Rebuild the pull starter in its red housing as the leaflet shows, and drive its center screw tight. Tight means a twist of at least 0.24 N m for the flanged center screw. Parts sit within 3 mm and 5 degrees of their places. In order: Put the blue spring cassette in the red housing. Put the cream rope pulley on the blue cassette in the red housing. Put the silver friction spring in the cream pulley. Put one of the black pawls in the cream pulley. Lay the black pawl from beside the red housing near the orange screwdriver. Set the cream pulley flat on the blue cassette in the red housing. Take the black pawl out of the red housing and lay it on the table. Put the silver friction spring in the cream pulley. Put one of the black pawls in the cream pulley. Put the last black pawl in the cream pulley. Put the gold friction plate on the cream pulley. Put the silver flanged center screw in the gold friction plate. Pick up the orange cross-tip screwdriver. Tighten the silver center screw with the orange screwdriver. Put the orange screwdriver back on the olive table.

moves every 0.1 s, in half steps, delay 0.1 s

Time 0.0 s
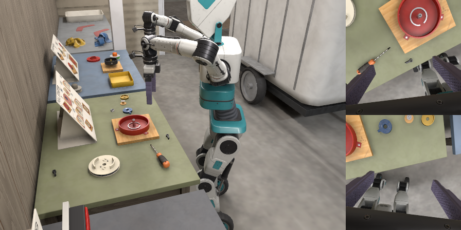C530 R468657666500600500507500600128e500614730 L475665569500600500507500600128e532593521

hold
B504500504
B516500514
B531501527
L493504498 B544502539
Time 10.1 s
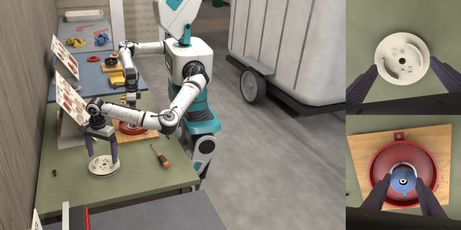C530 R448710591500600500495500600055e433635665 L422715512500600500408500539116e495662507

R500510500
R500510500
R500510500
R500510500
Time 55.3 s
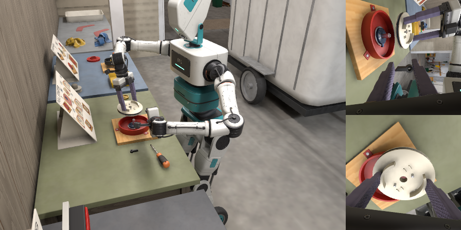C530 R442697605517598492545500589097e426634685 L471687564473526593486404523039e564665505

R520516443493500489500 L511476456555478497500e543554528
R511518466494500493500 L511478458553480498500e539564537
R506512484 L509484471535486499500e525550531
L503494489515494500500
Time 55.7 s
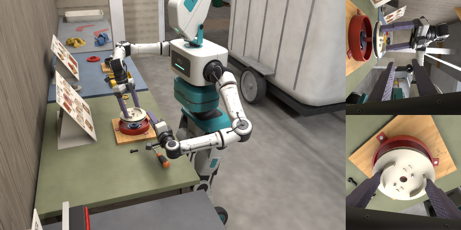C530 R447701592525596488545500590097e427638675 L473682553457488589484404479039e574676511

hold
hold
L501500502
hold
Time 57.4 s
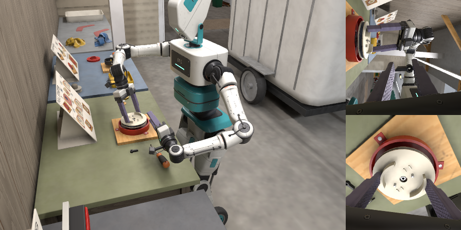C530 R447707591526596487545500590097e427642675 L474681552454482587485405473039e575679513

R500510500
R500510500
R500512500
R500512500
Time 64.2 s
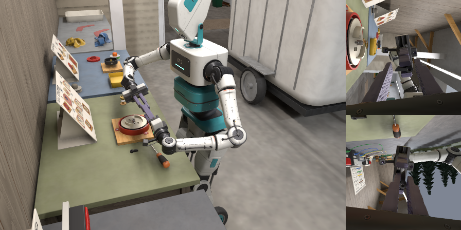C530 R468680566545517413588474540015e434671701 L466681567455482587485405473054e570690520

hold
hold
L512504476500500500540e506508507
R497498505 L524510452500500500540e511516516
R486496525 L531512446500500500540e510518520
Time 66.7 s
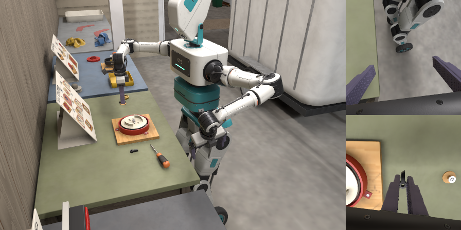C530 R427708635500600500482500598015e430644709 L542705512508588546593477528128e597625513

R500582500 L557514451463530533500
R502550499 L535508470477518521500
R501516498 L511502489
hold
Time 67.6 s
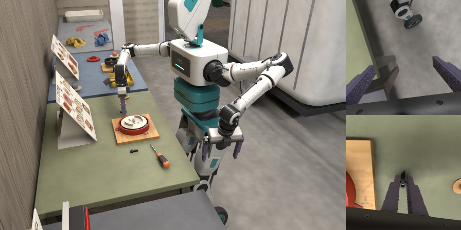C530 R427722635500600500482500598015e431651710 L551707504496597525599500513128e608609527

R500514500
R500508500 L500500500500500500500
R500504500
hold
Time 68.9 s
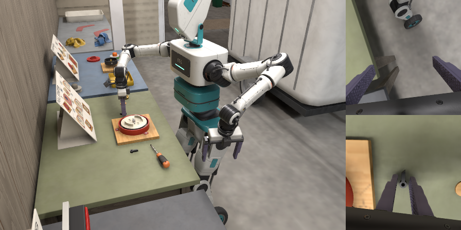C530 R427725635500600500482500598026e431652710 L551707504497597526599500513128e608609527

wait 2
R500476500 L505526503500476500500
R500450500 L512552507500454500500
R500440500 L517560508500446500500
R500442500 L515558508498446499500
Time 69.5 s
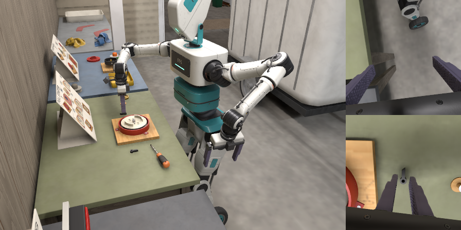C530 R427718635500600500482500598026e431650710 L553715505491597524594500535128e608609528

R498442501 L514558506498446499500
R500442500e497470497 L514560506500446500500
R500442500e498466499 L516560506500446500500
R500442500e498474494 L517558508499446498500e486498487
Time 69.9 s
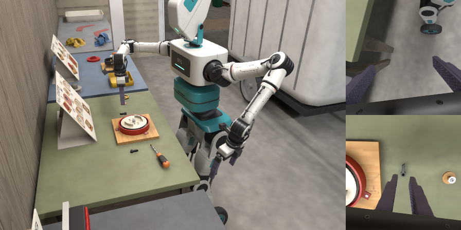C530 R427705635500600500482500598026e430644710 L556728506482597518571500570128e608608528

R500442500e498476492 L517558508498446499500
R500448500 L516560506498446499500
R500468500 L518560504500446500500
L516554504500450500500
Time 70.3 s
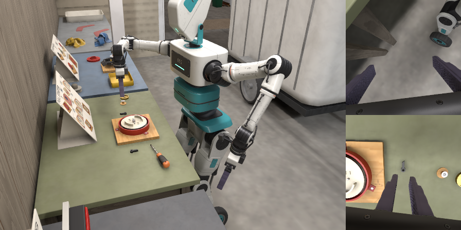C530 R427693635500600500482500598026e430639709 L560741508477597509536500593128e605610524

L511532503498470499500
hold
L500500500500500500500
hold
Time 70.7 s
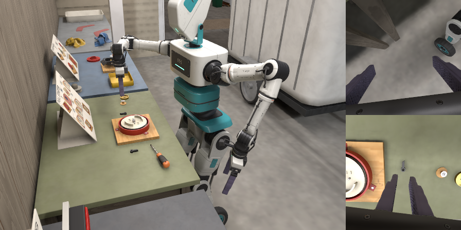C530 R427693635500600500482500598026e430638709 L562747509476597504517500598128e602612520

hold
R500500500
B496500500
B489500500
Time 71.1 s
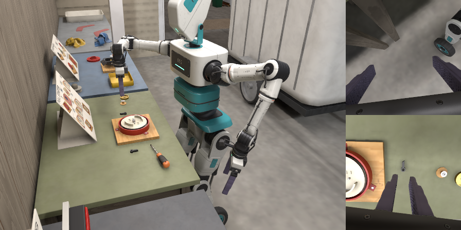C530 R427693635500600500482500598026e430638709 L562747509476597504518500598128e602612521

B481500500
B473500500
B466500500
B460500500
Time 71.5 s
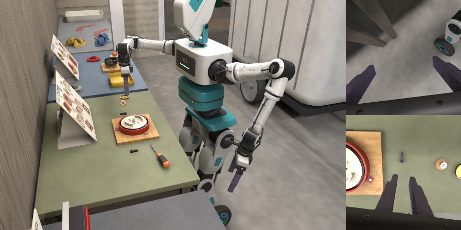C530 R437693640500600500482500598026e440638714 L572747514476597504518500598128e612612526

B453500500
B448500500
B443500500
B439500500
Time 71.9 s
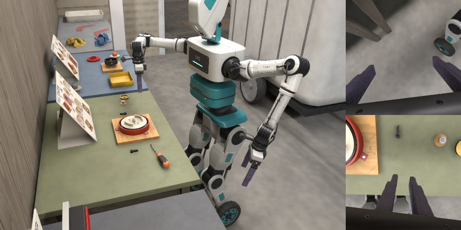C530 R454693649500600500482500598026e454638722 L590747523476597504518500598128e627612534

B435500500
B433500500
B431500500
B431500500
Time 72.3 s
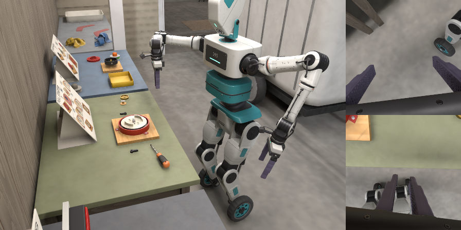C530 R480693663500600500482500598026e480638735 L616747536476597504518500598128e652612547

B431500500
B432500500
B433500500
B436500500
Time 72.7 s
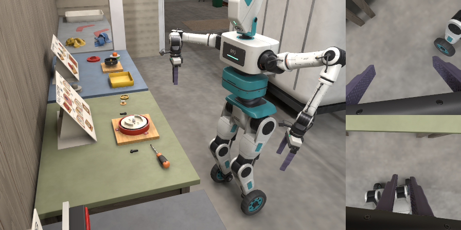C530 R507693677500600500482500598026e507638749 L643747551476597504518500598128e679612561

B440500500
B444500500
B449500500
B454500500
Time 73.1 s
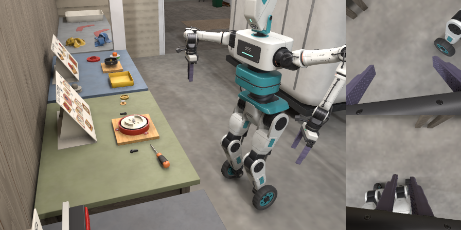C530 R531693689500600500482500598026e531638762 L666747563476597504518500598128e704612574

B461500500
B468500500
B475500500
B482500500
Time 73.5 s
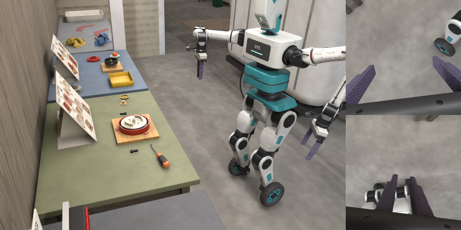C530 R545693697500600500482500598026e547638770 L681747570476597504518500598128e719612582

B490500500
hold
hold
hold
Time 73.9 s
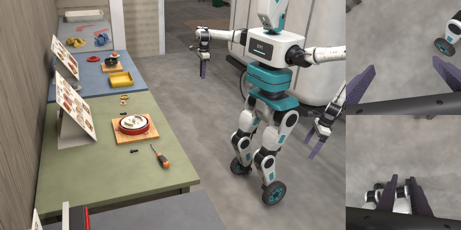C530 R549693698500600500482500598026e552638773 L684747572476597504518500598128e724612584

hold
hold
hold
R497506526503518503500 L518492505502492485500e466476489
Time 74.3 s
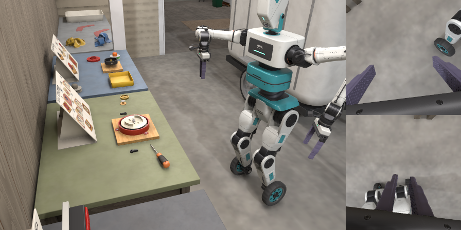C530 R549693698500600500482500598026e552638772 L684747572476597504518500598128e724612584

R496510553505536505500 L535486513507486471500e437458480
R492514569505546505500 L539482521507482465500e433462483
R492516577506552507500 L546478523507480459500e443470489
R494516585508558508500 L553474521508478452500
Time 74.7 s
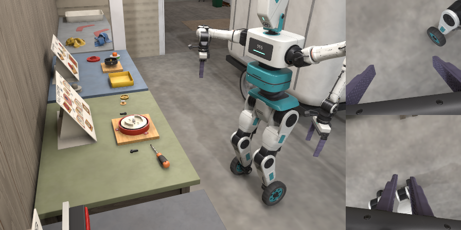C530 R547695710497600504510497599026e554638780 L691744575497600507506493600128e713606581

R493514589510560508500 L556472522510476452500
R493516587510560508500 L555472527510474452500
R495516586508560508500 L553470527510476452500
R495516588508560508500 L553470527510476452500
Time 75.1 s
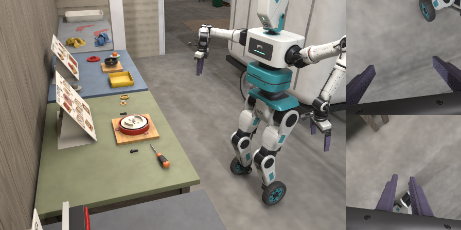C530 R546699729494599512554493584026e561640793 L703738581531594517484488598128e704603579

R495516588508560508500 L553468527510476452500
R495516586511560509500 L551466528510476452500e475530478
R495516586510560508500 L549466526510476452500e477536477
R495516586508560508500 L549466528510476452500
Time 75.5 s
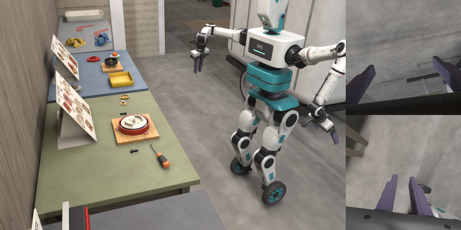C530 R544702749496598521586493550026e571641804 L715730587558575531462491592128e699608575

R497516588508560508500 L549464528510478452500
R496514586508558508500 L542468526509480458500
R496516586510558508500 L523482515506488476500
R498514575508552508500
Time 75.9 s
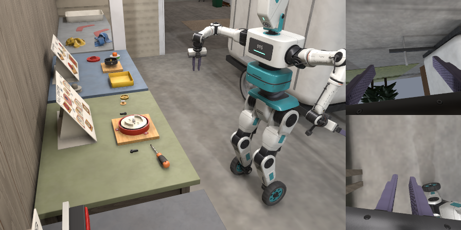C530 R543706771502596529600497500026e583641814 L724723593573550547446500584128e698618570

R497508542505530505500
hold
hold
hold
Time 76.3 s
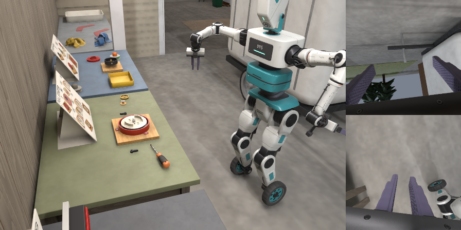C530 R543707776505595531599500486026e585641816 L724723593573550547446500584128e698619570

hold
R496500455479506506500 L471504483501520518500
R493502413459512509500 L439508467499540535500
R494502400453514511500 L425508462498546540500e487456514
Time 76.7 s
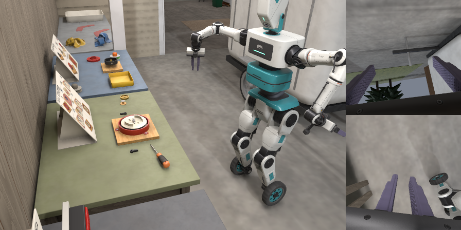C530 R543707769503598520599501484026e585641816 L720724590573557539455495589128e697617570

R493502398451514511500 L426508464500546539500e494458516
R491498397451514511500 L426508464500546539500e501462518
R492496403453514511500 L424508465500544539500e507464519
R494498441471510506500 L422506465500544539500e514466521
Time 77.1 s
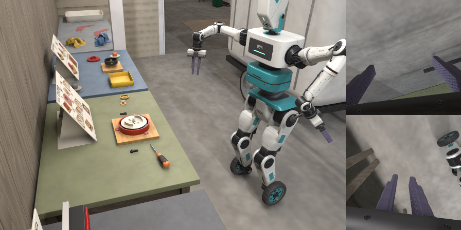C530 R541707747495599486596501473026e588641817 L703726582562577514493488599128e696608574

R499500480 L422506465501544541500e518470522
R501500496496500501500 L420506466501546541500
L418506466500546539500
L419504468500544539500
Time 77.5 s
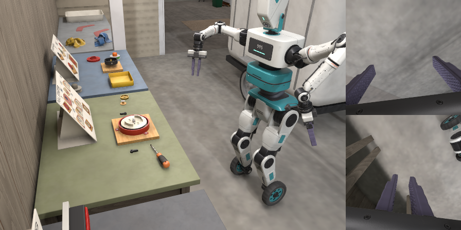C530 R541707742492597477595500470026e590640818 L685727574537593497531491595128e700601578

L424502473500540537500
L452500484500526523500
L484500494
L499502498499500502500
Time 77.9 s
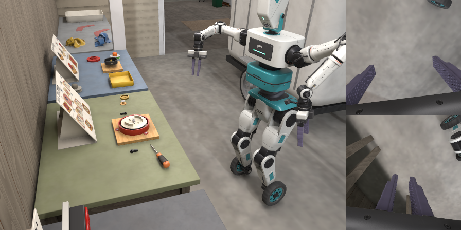C530 R541707742493597477595500470026e590640819 L673727569515598491554499584128e705599581

hold
hold
R498500501500500500540 L538520517506500507500
R498500501500500500540 L575540533510502514500
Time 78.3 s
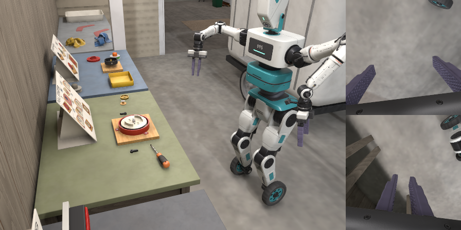C530 R541707742493597477595500470026e590640819 L673728570514599491554501584128e706599581

R502500499500500500540 L588546542511502518500
R502500499500500500540 L588544542512502515500
R500500500500500500540 L588542540512502515500
R500500500500500500540 L588544540511500516500
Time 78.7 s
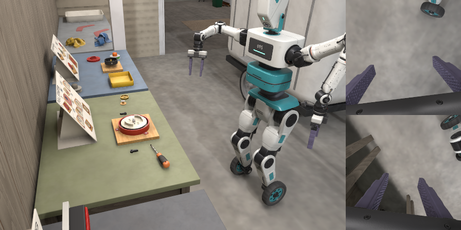C530 R541707742493597476595500470066e590640818 L693738579501600500556500583128e710598585

R500500500500500500540 L588546542511500516500
R500500500500500500530 L588546542512502515500
L588544540512502515500
L581538538510500514500
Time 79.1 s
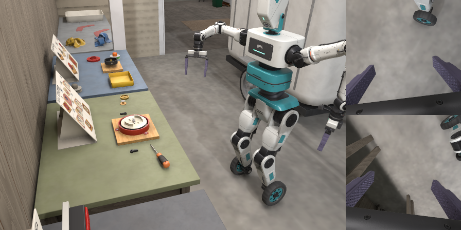C530 R540707742493597476595500470128e590640819 L712748588488599508556500583128e710605580

L550522524506500509500
L515508508
hold
hold
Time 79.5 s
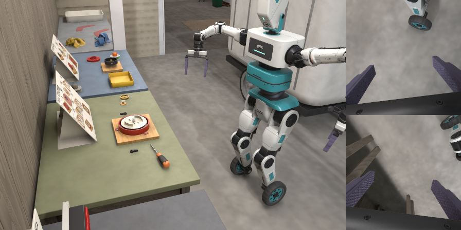C530 R540707742493597476595500470128e590640819 L721752592482598512557500583128e712615576

L499500498
hold
hold
L499500498
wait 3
R526514472508512492500
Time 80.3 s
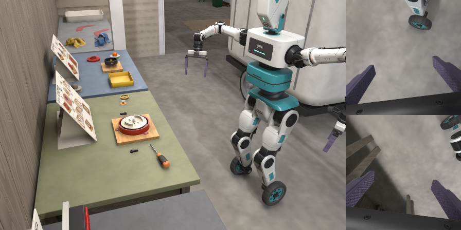C530 R541707742493597476595500470128e590640819 L721752592483598512557500582128e712614576

R553530444517526485500
R563534433521530484500
R563532435520530482500e413510432
R563532435520530482500e415510424
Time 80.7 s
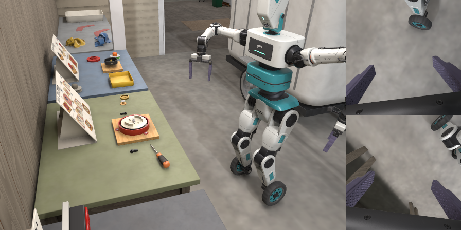C530 R550712733498599487589496455128e579642811 L721752592483598512556500583128e712614576

R563532433520530482500e419512414
R563532433518530483500e429518405
R563530433518530483500e438520403
R565530435518530483500e448522400
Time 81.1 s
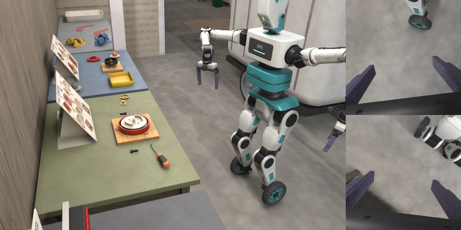C530 R564719718510599502576493435128e561645792 L721752592483598512556500583128e712614576

R563530435518530483500e459524401
R565530433518530483500
R564530431518530483500
R564530431518530483500
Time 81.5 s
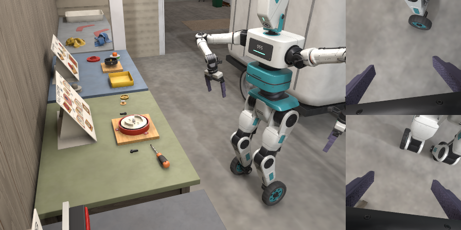C530 R580727702527595514556496417128e550653763 L721752592483598512557500582128e712614576

R559528436516526483500
R537516461509516489500
hold
R500500500
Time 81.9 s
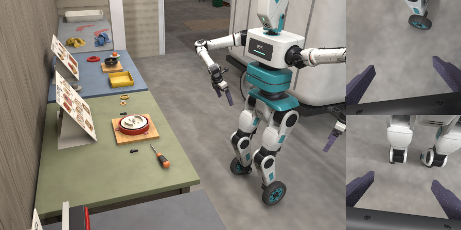C530 R590732691539590519542501409128e550658751 L721752592483598512556500583128e712614576

hold
hold
L498500501
L496504499499496498500
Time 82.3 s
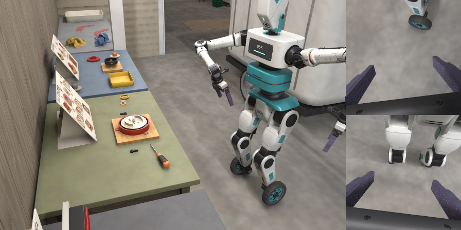C530 R590732691539590518542500409128e550658751 L721752592483598512556500583128e712615576

L491508498501488498500
L485512500503484497500e511504503
L483516498503478495500e518506505
L477520498503472495500e518508504
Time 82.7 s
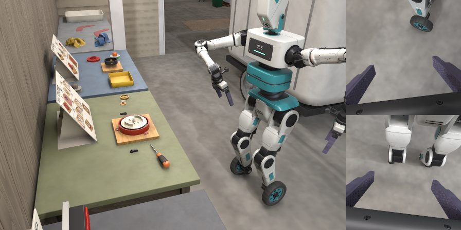C530 R590732691539591518542500409128e550658751 L719754591484598512548497588128e713615576

L472522497504468493500e518512504
L465522495506464492500e518512505
L459522495506460492500e521516507
L452520492506456490500
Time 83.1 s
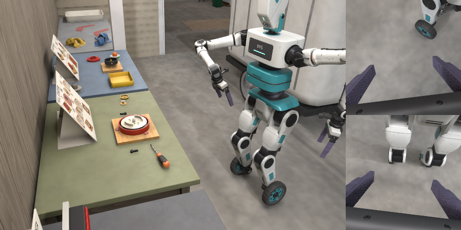C530 R590732691539590518542500409128e550658751 L712759591486598512523492597128e717618577

L448518491505452488500
L442516493505450488500
L437512490503448489500
L435506489503446487500
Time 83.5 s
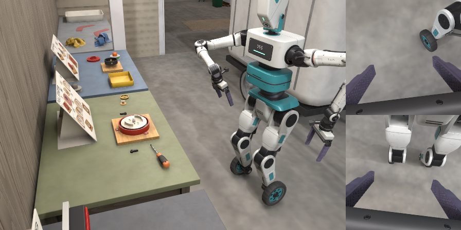C530 R590732691539591518542500409128e550658751 L700763589491599511485487598128e721622578

L430498488503444487500e513532501
L429492484503442487500e510532499
L429484482501440487500e506534498
L429474482498442486500e503534497
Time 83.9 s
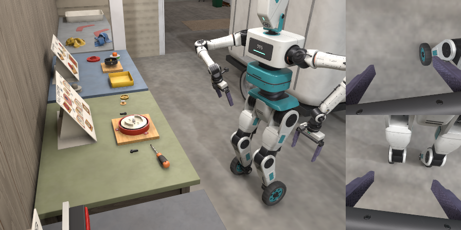C530 R590732691539591518542500409128e550658751 L684762586496599510444489582128e724629579

L432466479494442487500e496532495
L435458476492442488500e492526492
L441450475491442488500e492524492
L445444473489444489500e489524491
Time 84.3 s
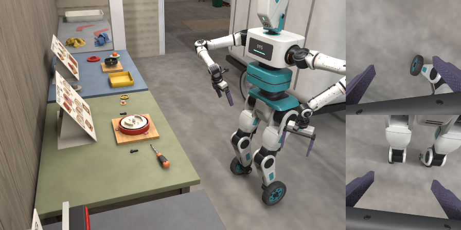C530 R590732691539591518542500409128e550658751 L669754581503600505413500549128e724636577

L451438472485446490500e484522488
L457432470481446491500e482516488
L465430470479448493500e482512488
L471428471480450495500e481508491
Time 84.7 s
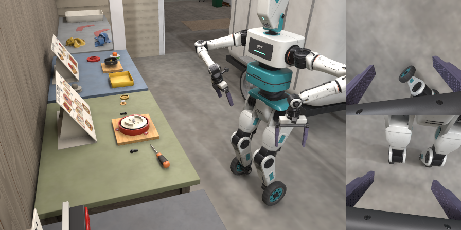C530 R590732691539591518542500409128e550658751 L659739574510599496401511509128e720640575

L476428473480452495500e479506491
L482428474479456498500e479504491
L487430475477460498500e483502492
L492436477479462499500
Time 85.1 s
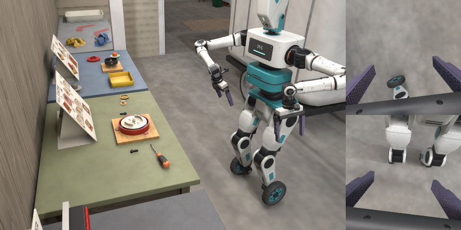C530 R590732691539591518542500409128e550658751 L654723568516597484405511472128e717641573

L495442481480466501500
L498446484482472501500
L500454485484476500500
L501462487486480502500
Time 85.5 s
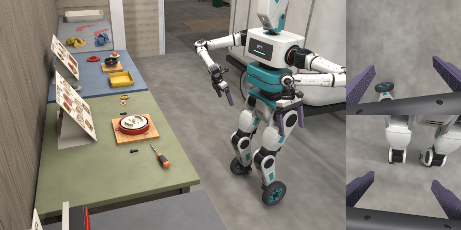C530 R590732691539591518542500409128e550658751 L653710564521594475415505448128e714641572

L500472492490486501500
L501482496494490500500
L501490496
hold
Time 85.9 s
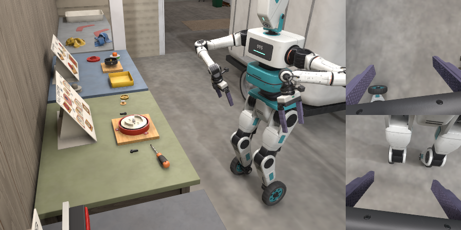C530 R590732691539591518542500409128e550658751 L653705563523593470421500439128e712641571

L500500500500500500500
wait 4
L501502502
hold
hold
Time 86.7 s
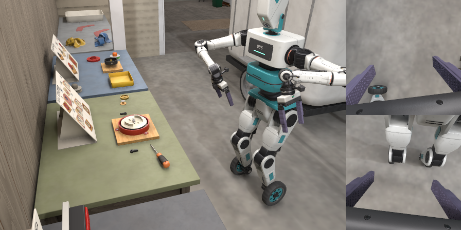C530 R590732691539591518542500409128e550658751 L653705563523593470421500439128e712641571

R480506541501498498500
R459510584504494493500
R453512600504492491500
R454514597504492491500
